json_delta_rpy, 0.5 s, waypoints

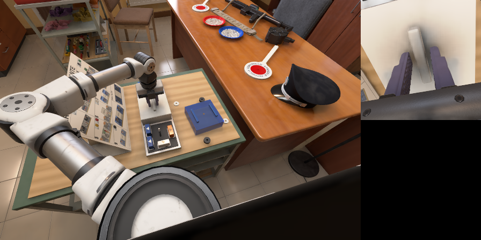R 744 -18 97, 0 0 -100, 0 -100 0, 26. Base. Camera 239 -18 669, 54 -15 -83, -26 -97 0

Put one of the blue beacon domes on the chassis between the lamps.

{"arm": {"position": {"x": -0.2, "y": -1.2, "z": 20.9}}, "base": {"forward": 0.0, "left": 0.1, "turn_left": 0.0}}
